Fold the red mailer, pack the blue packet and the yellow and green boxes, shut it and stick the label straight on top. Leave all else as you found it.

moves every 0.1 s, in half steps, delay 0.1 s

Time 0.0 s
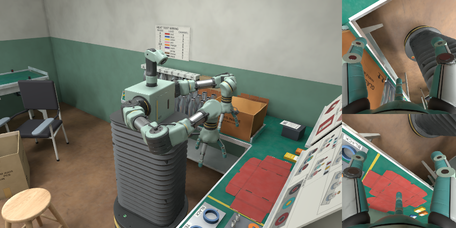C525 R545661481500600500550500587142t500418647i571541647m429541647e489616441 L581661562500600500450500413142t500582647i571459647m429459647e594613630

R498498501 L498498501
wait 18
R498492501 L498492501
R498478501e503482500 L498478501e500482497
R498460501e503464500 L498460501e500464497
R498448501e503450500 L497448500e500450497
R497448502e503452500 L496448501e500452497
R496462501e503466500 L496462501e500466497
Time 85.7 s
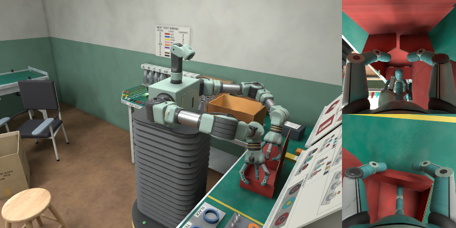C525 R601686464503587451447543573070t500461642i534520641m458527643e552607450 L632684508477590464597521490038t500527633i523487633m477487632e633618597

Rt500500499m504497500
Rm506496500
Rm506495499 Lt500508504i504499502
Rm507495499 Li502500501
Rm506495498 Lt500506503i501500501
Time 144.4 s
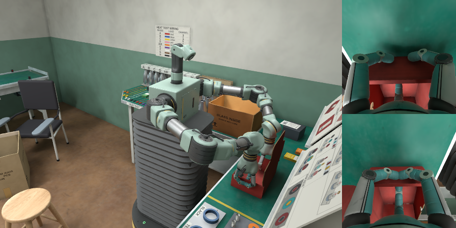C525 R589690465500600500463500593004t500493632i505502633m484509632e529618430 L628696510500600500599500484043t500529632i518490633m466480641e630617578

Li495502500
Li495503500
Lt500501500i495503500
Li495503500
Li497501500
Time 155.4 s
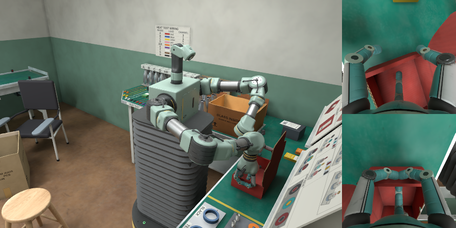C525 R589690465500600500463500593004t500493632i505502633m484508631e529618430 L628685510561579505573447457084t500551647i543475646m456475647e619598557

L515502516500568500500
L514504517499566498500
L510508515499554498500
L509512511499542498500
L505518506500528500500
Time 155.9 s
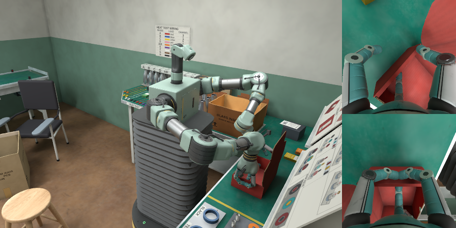C525 R589690465500600500463500593004t500493632i505502633m484508631e529618430 L631686511558579479547447429084t500551647i543475646m456475647e625596571

L504520505500520500500
hold
L500510503
Lt500498500
L500506503
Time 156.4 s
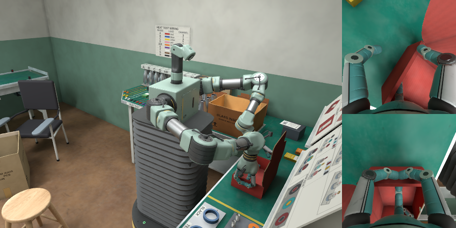C525 R589690465500600500463501593004t500493632i505501633m484508631e529618430 L632688511555578470536446424086t500552646i543475646m456475647e628598576

Lm501499500
Lt500497500
L500506503t500496500
L500512503504504502500e500504497
L502518503504506502500t500496501
L502524503505508503500t500495501m502499500
L502528503
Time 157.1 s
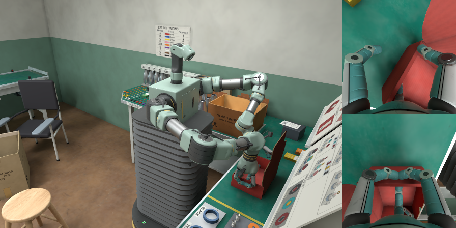C525 R589690465500600500463501593004t500493632i505501633m484508631e529618430 L632689511554578469535445424086t500553646i543475646m456475647e628598577

L501532504507506505500t500493501
L500536503t500495500i496502500m504501500
Lt500491500i492505499m509504499
Lt500490500
Li495503500m507503500
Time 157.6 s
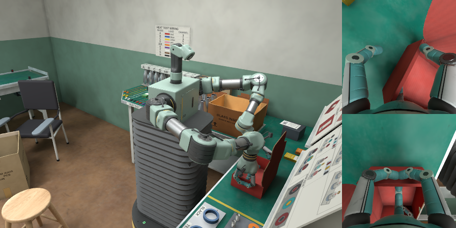C525 R589690465500600500463501593004t500493632i505502633m484508631e530619430 L632690511553577465532443424085t500558646i540477646m458477646e629601579

Lt500488501m506502500
hold
Lt500490501i502499500m503500500
Ri481491483 L501524504t500491501i504497500m501499500
R500498500t500504496i491496492m511494494 L500518503t500492501i505497500m500499500
R498498501t500486505i511507503m496503504 L501510502t500492501m500498500
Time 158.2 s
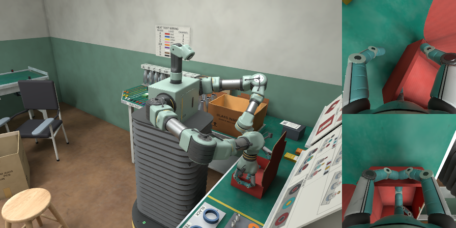C525 R589690465500600500463500593004t500493632i505502633m484508631e530619430 L632690511553577464532443424084t500559645i538478646m459478646e629601579

Rt500473508i522514506m485510508 L501502502i503498500
R496498501t500475506i526517506m481511508 L501486504t500492501m499498500
Rt500484502i520512504m483510505 L497450502t500493501i502499501
Rt500492500m493504501 L491414502501498502500e486432508
R497494502t500496500m499501500 L484392515502490506500t500499500i502499500m498499500
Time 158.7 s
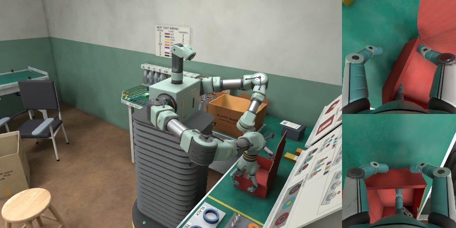C525 R589690465500600500463500593057t500465639i530517639m466520640e529618430 L632688511551580468532447421082t500551647i542476646m458476646e628599578

L475392536501480514500
Rm502499500 L463410566502464524500
R500492500t500501500m501499500 L455430595502450534500
R500460503t500499501 L449446615502440542500
R498424501 L443454625502436544500e501474597
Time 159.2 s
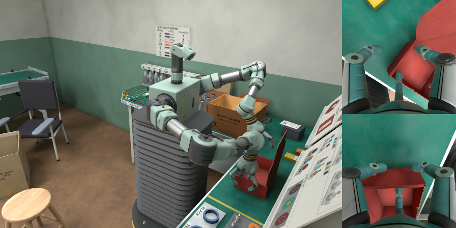C525 R589690465500600500463500593060t500463639i533519639m467519640e529618430 L626670521546586478554454430084t500551647i543475646m457475646e626584586

R491394502502500499500 L441456629503434546500
R479384499503498498500 L441456629503434546500
R446392497508492494500 L443458630503432546500
R414406492511486488500 L444458629503432546500
R387418490514482486500 L444458629503432546500
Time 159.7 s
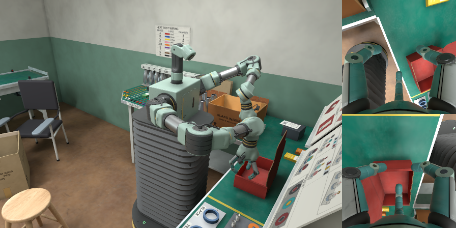C525 R585671465502600502462499592060t500462640i533519639m467519640e525608428 L615662546523597494589477462084t500551647i543475646m457475646e625580608

R375424487516480485500 L445460621502436544500
R369428487518480483500 L459470589503454533500
R376432486517482486500
R408452491513486490500 L489492522502490509500
hold
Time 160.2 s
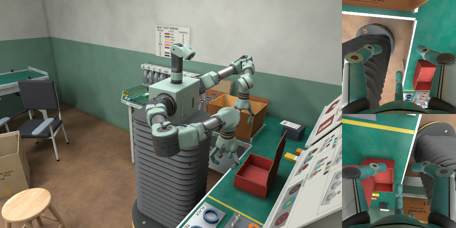C525 R561656462512598513450494586060t500462640i533519639m467519640e497604419 L606657565501600500600499494084t500551647i543475646m457475646e622584632

R479490499
hold
hold
hold
hold
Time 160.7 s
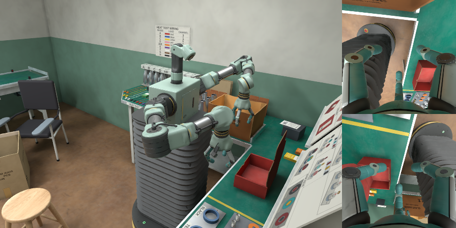C525 R557654462513598516448493585060t500462640i533519639m467519640e489604419 L606657565500600500600500494084t500551647i543475646m457475646e621584633

B500501494
B501504482
B503507469
B504509457
L501500502 B504511447
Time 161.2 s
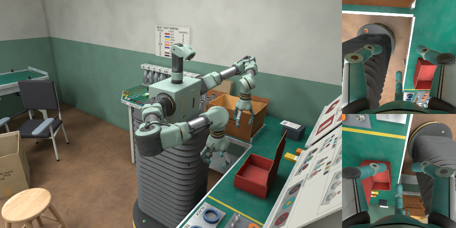C525 R551654460514598515454493589060t500462640i533519639m467519640e480604422 L608656559500600500599500487084t500551647i543475646m457475646e629584625

B505513437
B506514429
B507515424
B507516421
B507516420
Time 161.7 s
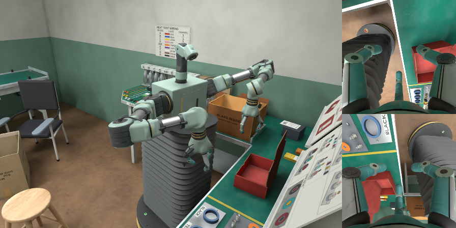C525 R533654455517598511476493597060t500462640i533519639m467519640e458604433 L611657539500600500594500465084t500551647i543475646m457475646e644584602

B506516421
B506516424
B506514430
B505512438
B504511448
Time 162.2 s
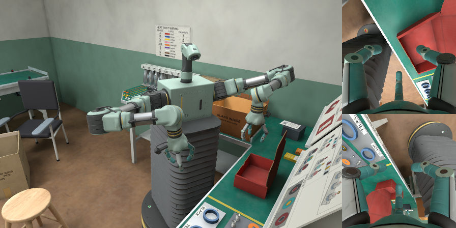C525 R511654456520598506503493600060t500462640i533519639m467519640e432604455 L609657516500600500581500441084t500551647i543475646m457475646e658584567

B503509459
B502506471
B501503484
hold
hold
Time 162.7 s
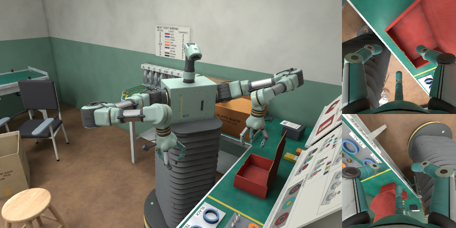C525 R502654458520598504514493599060t500462640i533519639m467519640e422604468 L606657506500600500573500432084t500551647i543475646m457475646e660584548

hold
Lt500501501i502499501m498499501 B500500500
Lt500509502i508495502m491495502
Lt500518502i518490502m482490502
Lt500526500i523487500m481489501
Li519489498m481489498
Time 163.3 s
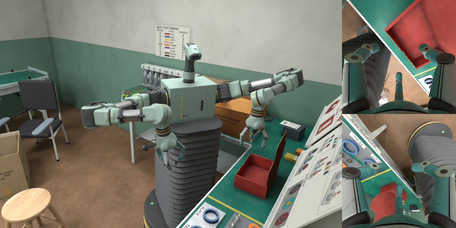C525 R502654458520598504514493599060t500462640i533519639m467519640e422604468 L606657506500600500573500432104t500560649i552470648m448470648e660584548

Lt500511498
Lt500507498
hold
Lt500502500
L517500518500498500500t500486500i493504500m507504500
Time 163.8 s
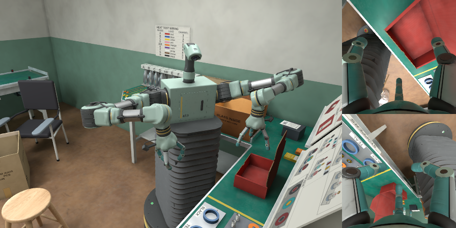C525 R502654458520598504514493599060t500462640i533519639m467519640e422604468 L606657506500600500573500432142t500583646i570459647m429459647e660584548

L548506544497494500500t500486500i490506500m511506500
L577512571496490498500t500489500i490505500m510506500
L599516585496488498500t500494499i491505499m509505499
L605518587496486498500t500494500i497502500m504502500
L612520582496486498500i497502500m503502500
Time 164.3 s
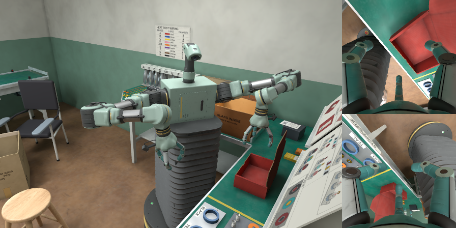C525 R502654458520598504514493599060t500462640i533519639m467519640e422604468 L615658514501600498576498435119t500568647i558466647m442466647e666590563

L614520573497486500500t500500501i492505501m508505501
L621520562499486498500t500502500i498501500m501501500
L627522547499486498500t500498500i495503500m505503500
L631522533502484499500t500498499i503498499m497498499
L635522518502484499500
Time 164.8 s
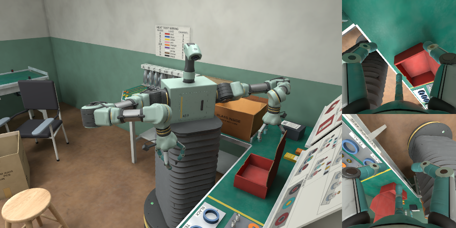C525 R502654458520598504514493599060t500462640i533519639m467519640e422604468 L638662528500600496582497443108t500565647i553470647m447470647e668610594

L639520507502484499500
L640520499502486499500
L640518493502486499500
L639518491502486499500
L639518489503486498500
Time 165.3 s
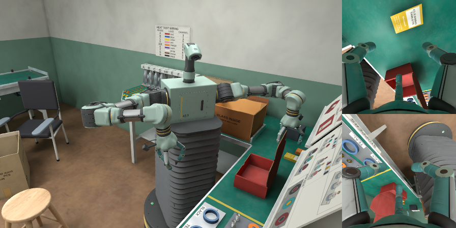C525 R502654458520598504514493599060t500462640i533519639m467519640e422604468 L665667530500600496587499451111t500563646i555468646m445468646e666618601

L639518489503486498500
L640516486503486498500
L638516484502486499500
L637516480500486497500
L637516480500486497500
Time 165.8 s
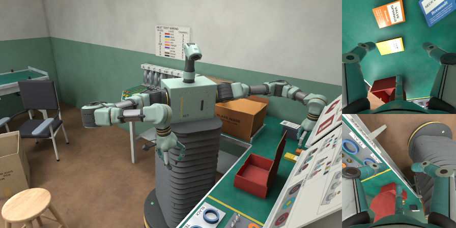C525 R503654458520598504514493599060t500462640i533519639m467519640e422604468 L695672527499600499592500461111t500563646i555468646m445468646e669612592

L636516478500486497500
L625514480500488497500
L603510482500490497500
L583506485500492497500
L571504487500494497500
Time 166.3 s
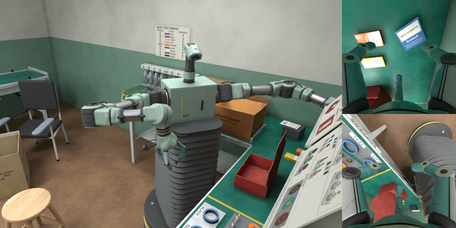C525 R503654458520598504514493599060t500462640i533519639m467519640e422604468 L718676524499600500595501468111t500563646i555468646m445468646e670608575

L557504491500494497500
L536502494
hold
hold
hold
